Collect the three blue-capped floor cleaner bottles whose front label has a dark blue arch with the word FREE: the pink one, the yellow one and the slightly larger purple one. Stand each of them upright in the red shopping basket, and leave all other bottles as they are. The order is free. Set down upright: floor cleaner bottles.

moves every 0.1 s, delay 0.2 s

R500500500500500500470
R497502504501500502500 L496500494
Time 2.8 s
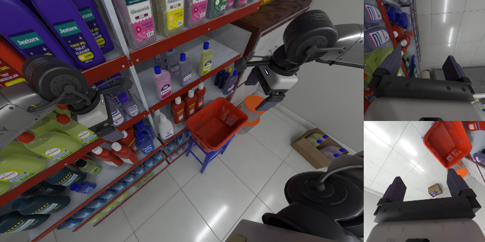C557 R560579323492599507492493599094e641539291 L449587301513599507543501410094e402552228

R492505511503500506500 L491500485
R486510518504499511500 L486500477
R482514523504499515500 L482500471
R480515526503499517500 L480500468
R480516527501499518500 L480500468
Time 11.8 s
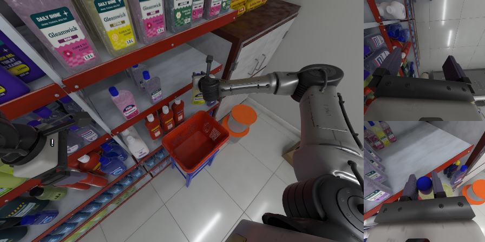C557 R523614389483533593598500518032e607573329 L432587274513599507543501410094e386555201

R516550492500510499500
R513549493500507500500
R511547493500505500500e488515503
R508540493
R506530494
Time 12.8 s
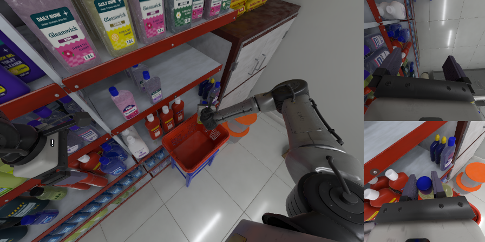C557 R535655380500534594600500500032e600589330 L432587274513599507543501410094e386555201

hold
hold
hold
R499498501
hold
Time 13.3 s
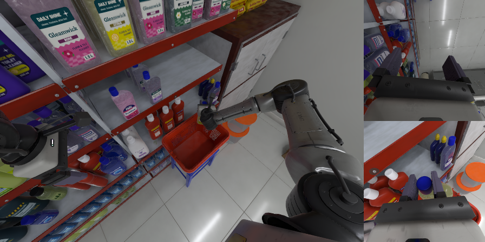C557 R535655380500534594600500500032e600589330 L432587274513599507543501410094e386555201

hold
hold
R500510500
R500522500
R500535499
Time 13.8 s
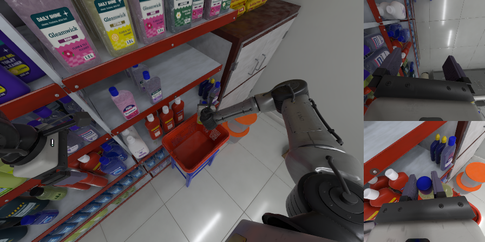C557 R535655381500534594600500500032e599589330 L432587274513599507543501410094e386555201

R500544500
R500549500
R500550500e476528497
R500551500e474530495
R500550500e473531493
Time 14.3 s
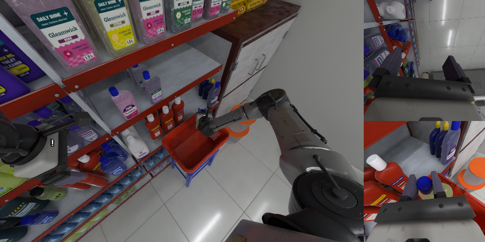C557 R535677381500534594600501500032e591600330 L432587274513599507543501410094e386555201

R501550499e474534489
R500550499e472534486
R500550499
R500547500
R501542500
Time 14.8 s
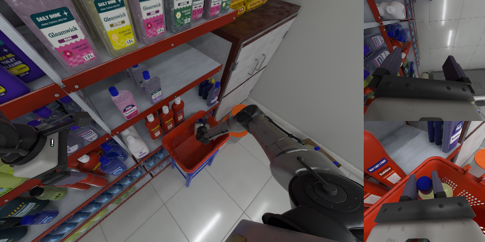C557 R534706381500534594600501500032e577618325 L432587274513599507543501410094e386555201

R501536500
R500527500
R500520500
R500514501
R501510501
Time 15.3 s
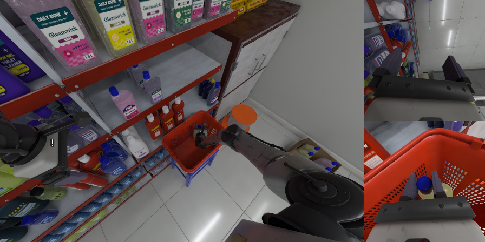C558 R534726380500534594600501500032e562636312 L432587274513599507543501410094e386555201

hold
R501502500
hold
hold
R502501499500500500533
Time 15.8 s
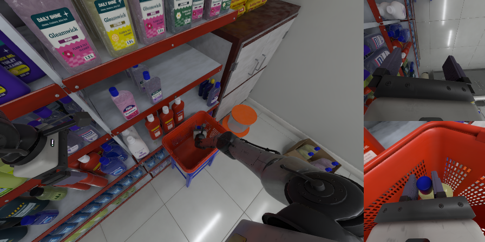C557 R534729381500534594600500500032e557641305 L432587274513599507543501410094e386555201

R502500499
hold
hold
hold
hold
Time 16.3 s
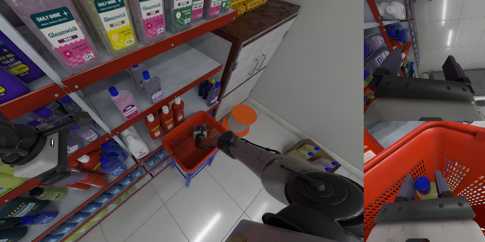C557 R535729381500534594600500500050e557641306 L432587274513599507543501410094e386555201

hold
hold
hold
hold
R500501499
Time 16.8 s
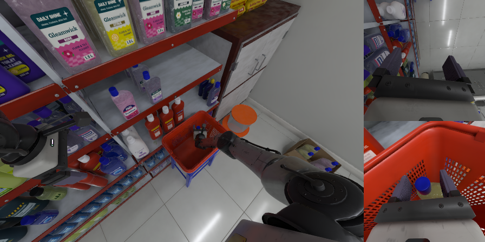C557 R535729381500534594600500500065e557641306 L432587274513599507543501410094e386555201

hold
hold
hold
R500488500
R499474500
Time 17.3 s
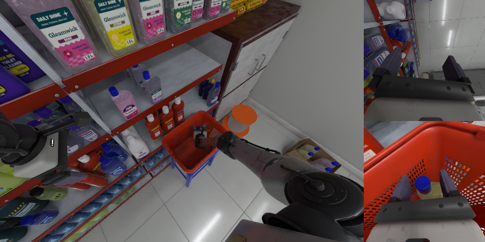C557 R535729380500534594600500500065e557641305 L432587274513599507543501410094e386555201

R499461501e531462537
R495455498499499500500e530458535
R486453491496498500500
R478453487494497500500
R471455484493497500500
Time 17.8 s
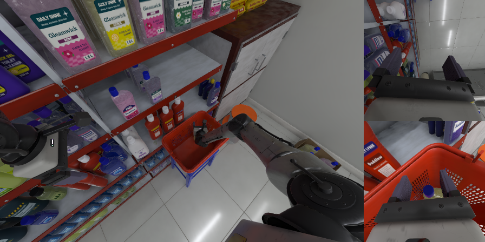C557 R533712379499535594600500501065e569627320 L432587274513599508543501410094e386555201

R468457482493496500500
R467458481493496500500
R467458481493495499500e500475512
R466459483493495499500e497476511
R465459484494495499500e494478510
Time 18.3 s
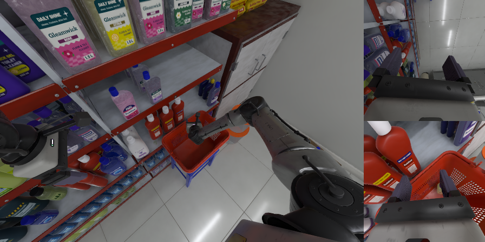C557 R517688370493547588600500507065e578610329 L432587274513599507543501410094e386555201

R464459484496494500500e491480509
R463458485497493500500
R463459487498493500500
R463459488499493500500
R463459488500492500500
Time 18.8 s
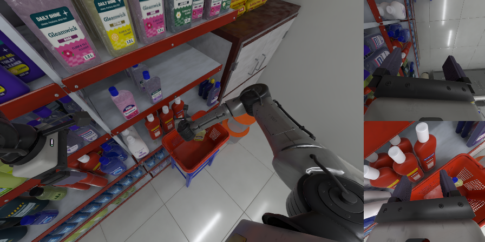C557 R498666361484555582598500518065e574598335 L432587274513599507543501410094e386555201

R462459489501492500500
R462459489502492500500
R462459489503492501500e478481504
R463459489504491502500e478480503
R462458489504491502500
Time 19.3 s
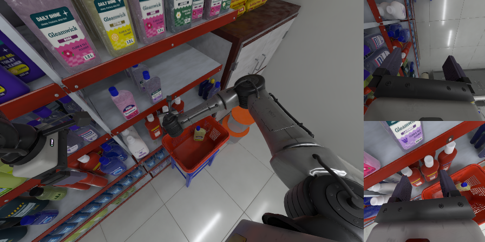C557 R477643355473554580594500533065e565589337 L432587274513599507543501410094e387555201

R462458488505491502500
R462458488506491503500
R462458488507491504500
R461458489507491504500
R462461490506491504500
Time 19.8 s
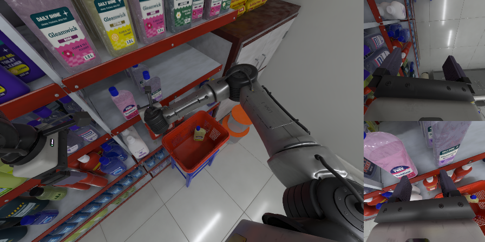C557 R457621349457545578588500548065e552579338 L432587274513599507543501410094e386555201

R465464492505491504500
R470470496504493503500
R475478500503495503500e487488497
R482486503502497502500
R490493504502498501500
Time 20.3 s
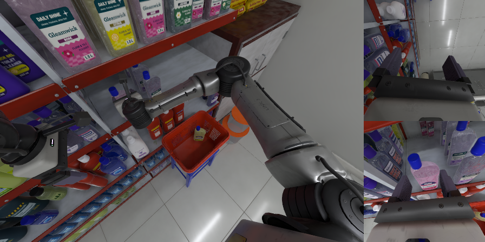C557 R438602345443534575580500560065e541572337 L432587274513599507543501410094e386555201

R495498503
hold
R500500500
hold
hold
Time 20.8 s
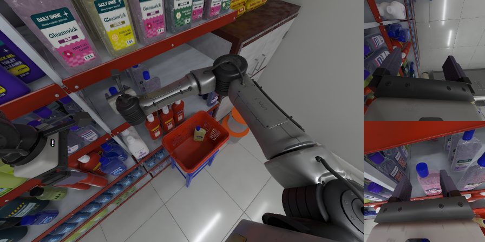C557 R434599346441532574578500563065e538570336 L432587274513599507543501410094e386555201

hold
R493503507499500499500
R486506514498500499500
R482508517498500499500
R482508517499500499460
R485506514499500499460
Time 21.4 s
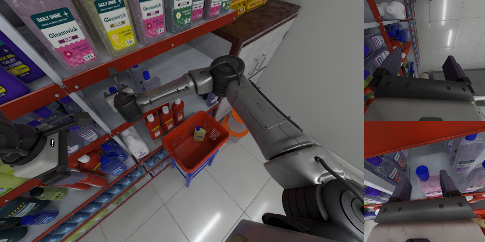C557 R430601350441534574578500562065e536570335 L432587274513599507543501410094e386555201

R489504510499500499460
R495502506
R499500502500500500460
R500500500500500500460
R500500500500500500460
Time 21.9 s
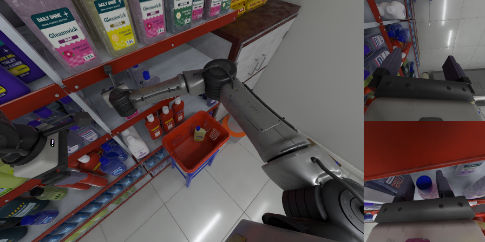C557 R424604356442536573578500562045e531572333 L432587274513599507543501410094e386555201

R500500500
hold
R500499500
R500492500
R500485500
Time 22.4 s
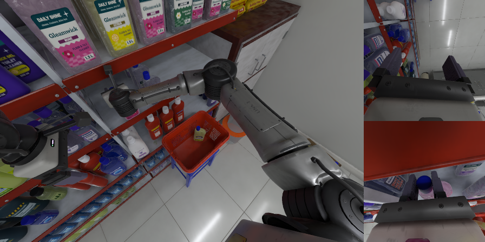C557 R424604356442536573578500562032e531572333 L432587274513599507543501410094e386555201

R500480500
R501481500
R506489495
R514495490501501500500
R527500487501505500500
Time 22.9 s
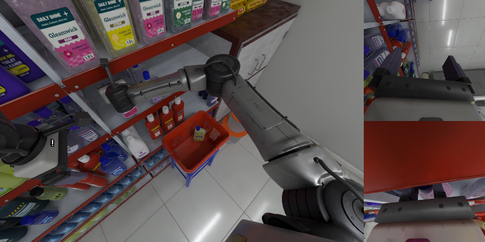C557 R425596356442536573578500562032e531568334 L432587274513599507543501410094e386555201

R539500487501509500500e522497507
R549502491500512500500e525496507
R554503496500515500500
R555509499500516500500
R553514501500515500500
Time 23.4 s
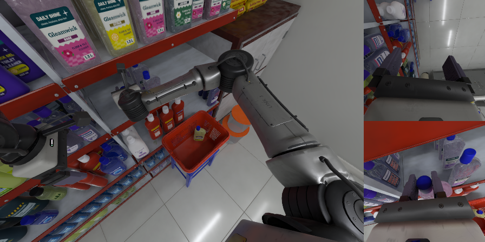C557 R444596349452536580586500551032e541566337 L432586274513599507543501410094e386554201

R550522504500513499500
R549527505501512499500
R546531506501512500500
R544534507500512500500
R542535508500511500500
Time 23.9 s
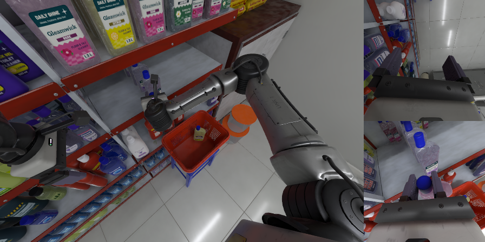C557 R471607350474535590596500528032e556571339 L432586274513599507543501410094e387555201

R541536510500511499500e522514499
R539536511500511499500
R537536512500510500500
R537539512500510500500
R537538512500509499500
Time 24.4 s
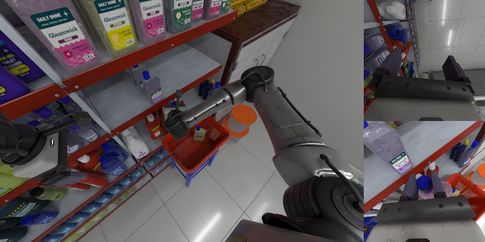C557 R493627355492536593600501508032e568582339 L432587274513599507543501410094e386555201

R534536512500508499500
R532533510500507500500
R527529507500505500500
R522523505500503499500
R516516504500502499500
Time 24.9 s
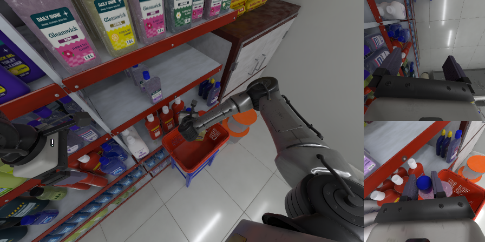C557 R512648361506536593600501493032e578591336 L432587274513599507543501410094e386555201

R510510502500502500500e502502499
R505504501e499500500
Re499500500
R500498500500500499500
hold
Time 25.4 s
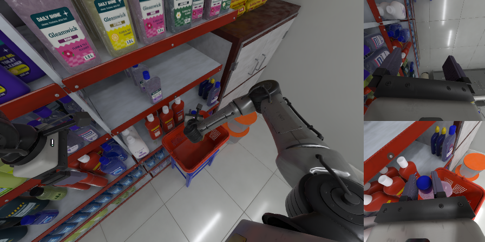C557 R519655362510536593599501489032e581594335 L432587274513599507543501410094e386555201

hold
R499510501
R500523501
R500536499
R500544499
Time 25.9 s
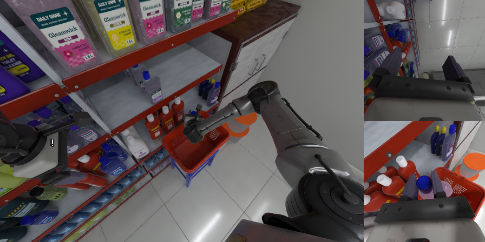C557 R518658363510536593599500489032e580595335 L432587274513599507543501410094e386555201

R499549500e481525493
R500550500e480526491
R500550500e480529489
R500551499e481530486
R500551499e480531483
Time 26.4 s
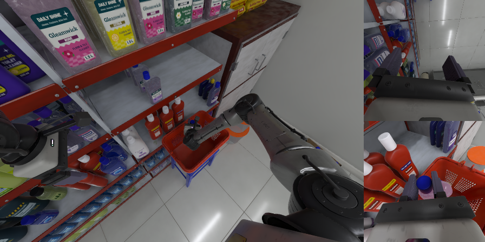C557 R518683363510535593599500489032e572608331 L432587274513599507543501410094e386555201

R500550499e479531481
R500549500
R500548500
R500542499
R500535499
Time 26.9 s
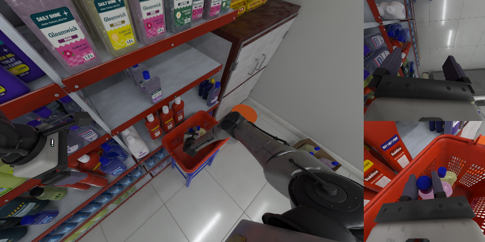C557 R518711363510535593599500490032e561625321 L432587274513599507543501410094e386555201

R500527500
R500520501
R500514501
R500510500
R500505500
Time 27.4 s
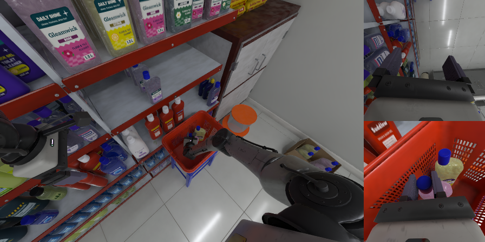C557 R518727363510536593599500490032e551638308 L432587274513599507543501410094e386555201

hold
hold
R502502500500500501532
hold
R502501499
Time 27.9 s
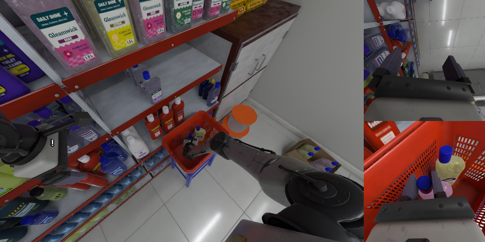C557 R518729363510535593599500490032e549641305 L432587274513599507543501410094e386555201

hold
hold
hold
hold
hold
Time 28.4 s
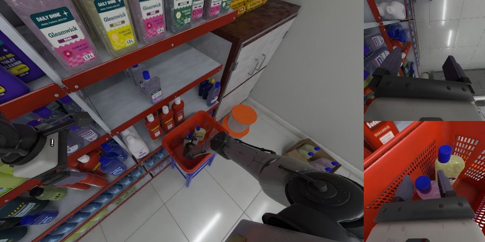C557 R518729363510536593599500490060e549641305 L432587274513599507543501410094e386555201

R500488500
R500474501
R501459504498499500500e524466538
R501452505496496500500e529458541
R502456510492492500500e532456536
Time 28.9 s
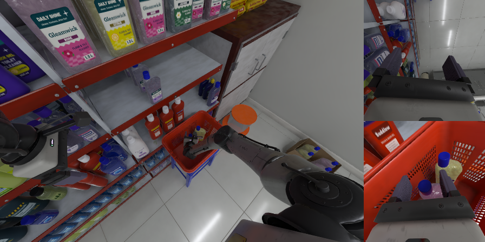C557 R518722363509536593599500490064e553636310 L432587274513599508543501410094e386555201

R504466514488489500500e533458530
R504472517486487500500
R504474517487486499500
R505471517488485499500
R506467518490483498506
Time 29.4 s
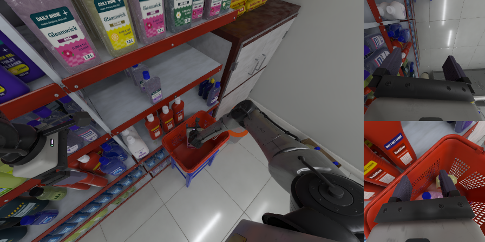C557 R520702369494553584600500508064e570614328 L432587274513599508543501410094e386555200

R507462519492482498500
R508460518494482498500
R508461516496483499500
R508464515497484499500
R504470516498487499500
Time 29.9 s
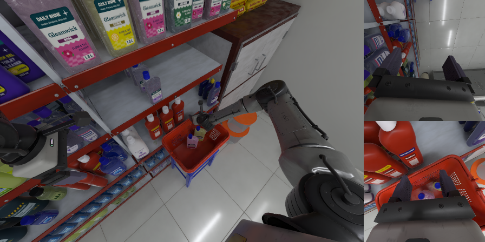C557 R524683378471566569592500539065e588593333 L432587274513599508543501410094e386555200

R499478517498490499500
R496488514
R496495510500498500500
R497499505
hold
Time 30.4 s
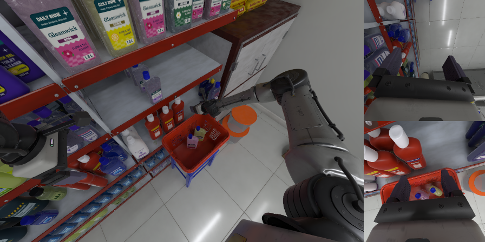C557 R524670386460569561584500555070e596581333 L432587274513599508543501410094e386555200

R500500500
hold
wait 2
B500498500
B500490500
B500479500
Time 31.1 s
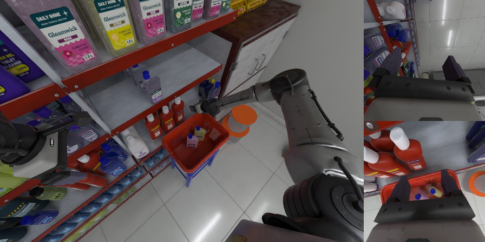C557 R524670387460568561583500555070e595581334 L432586274513599507543501410094e386555201

B500467500
B500457500
B500448500
B500442500
B499437500
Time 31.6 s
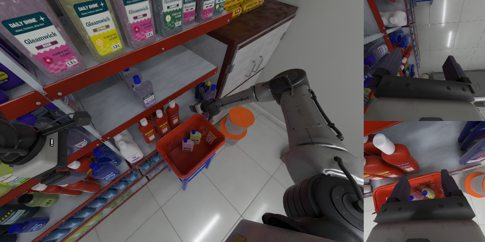C558 R524670387460568561583500555070e593581332 L432586274513599507543501410094e384555199

B499435500
B501434500
B501436500
B499439500
B499445500
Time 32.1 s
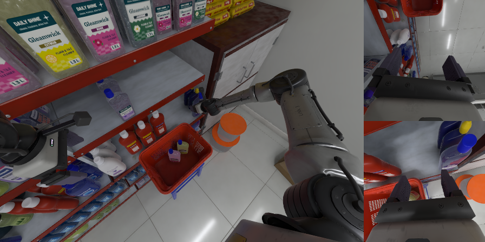C557 R524670387460568561583500555070e592581331 L432587274513599507543501410094e384555198

B500452500
B501461500
B500470500
B499481500
hold
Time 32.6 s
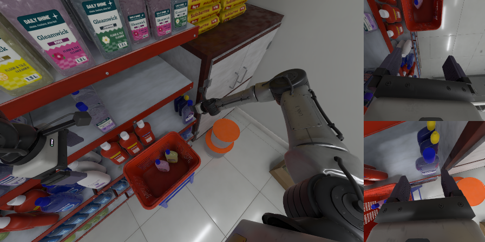C557 R524670387460568561583500555070e593581332 L432587274513599508543501410094e385555199

hold
hold
hold
hold
hold
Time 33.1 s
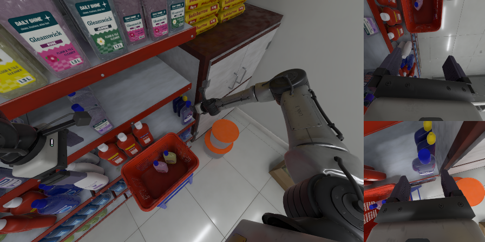C558 R524670387460568561583500555070e595581334 L432586274513599507543501410094e387555201

hold
R496506507
R491512515
R487516519
R486517521
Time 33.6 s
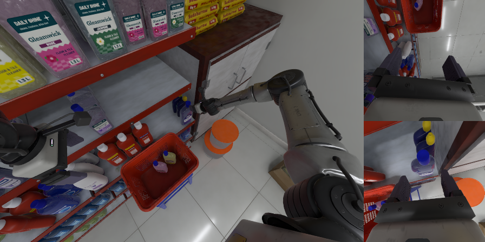C557 R523672389460568561583500555070e594582334 L432587274513599507543501410094e386555201

R486518522
R486518522
R487517520
R488515519500500500460
R490512515500500500460
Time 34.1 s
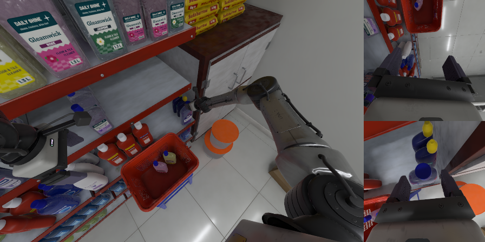C557 R515682401460568561583500555070e579591336 L432587274513599507543501410094e386555201

R493508511500500500460
R497504505
R500502501500500500460
R500500500500500500460
R500500500500500500460
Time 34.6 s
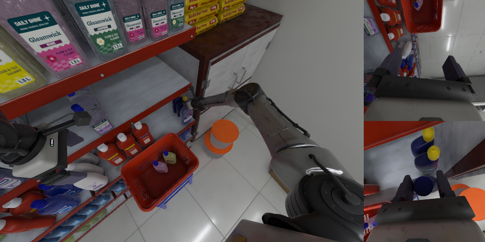C557 R511687407460569561583500555048e569597335 L432586274513599507543501410094e387555201

R501500501500500500490
R501500501500500500490
R501500500500500500490
hold
hold
hold
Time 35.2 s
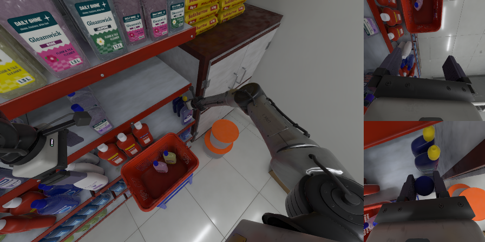C557 R511687407459569560583500555039e569598335 L432587274513599507543501410094e387555201

hold
R501492501
R501484501
R499479502
R499477501
R504484494
R509489487
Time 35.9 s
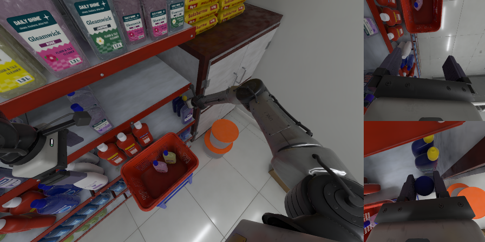C558 R512682407460569560583500556039e570593337 L432586274513599507543501410094e386555201

R512485477500501500500
R513475470500502501500
R511468466500503501500e541481495
R507463464500503501500e541486492
R498462462500503501500e531486493
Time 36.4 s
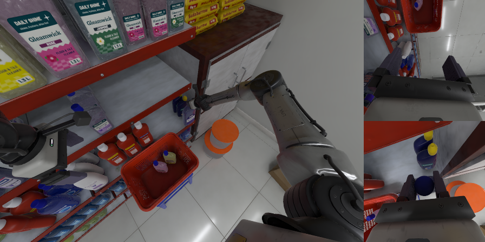C558 R516674397461569562584500554039e582584337 L432586274513599507543501410094e386555201

R489464461500503501500e517488496
R479470460
R473475460499502501500
R467480461
R463484462500501501500
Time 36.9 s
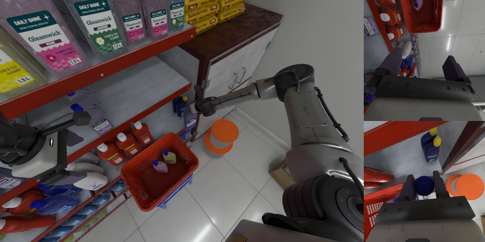C558 R514657376465569564587499549039e595577334 L432586274513599507543501410094e386555201

R462487463500501501500
R462488462500501501500e464500508
R464490461500501501500e460502506
R466491459e459504504
R468494458500501501500e458506502
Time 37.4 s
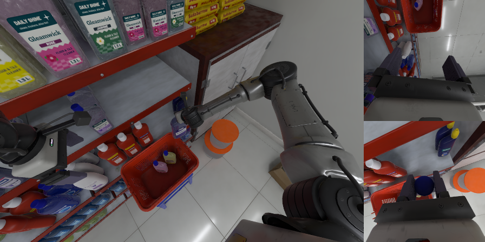C558 R496649355466569565589500546039e581576338 L432586274513599507543501410094e387555201

R470495457500501500500
R471496456
R472499454
R474500453500501501500
R474500453499501501500
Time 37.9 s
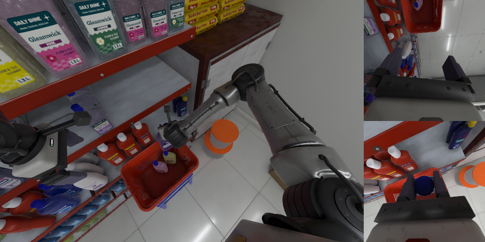C557 R478647332468568565589499545039e558581339 L432586274513599507543501410094e386555201

R474499454e452510485
R475499454e451505483
R476499456500500501500e453506480
R477499458500501501500e458509479
R481498465
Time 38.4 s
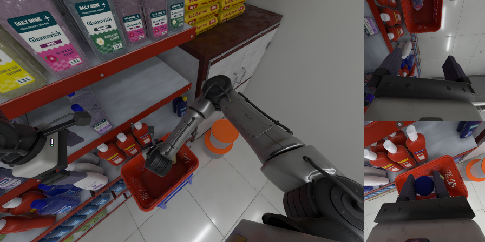C557 R464648307468569565590500544039e532587332 L432587274513599507543501410094e386555201

R484497472
R489497481
R493497487
R497498493
hold
